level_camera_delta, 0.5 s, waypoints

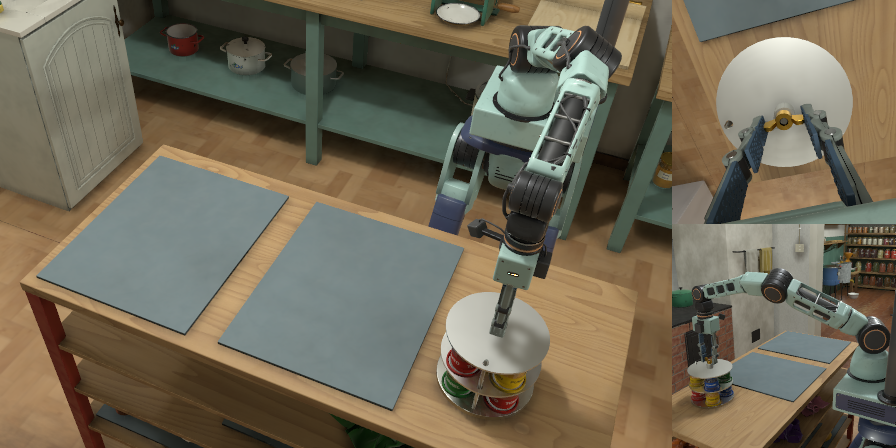R 328 1003 852, 0 100 0, 37 0 93, 46. Base. Camera 1999, 2 68 73, 100 -3 0

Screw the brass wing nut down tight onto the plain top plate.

R499500500500516500483 B500500500
